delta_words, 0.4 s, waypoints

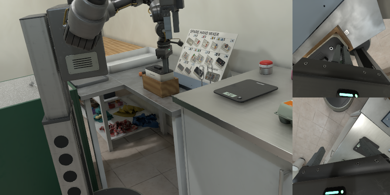R 74 168 1037, 0 100 0, 30 0 95, 110. L 56 429 1472, 0 100 0, -40 0 -92, 8. Base. Camera 568, -4 36 93, 99 12 0

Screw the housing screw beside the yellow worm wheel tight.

R right 1 down 1 tipaway 0 L right 1 near 1 cw 55 close 8 B500500500
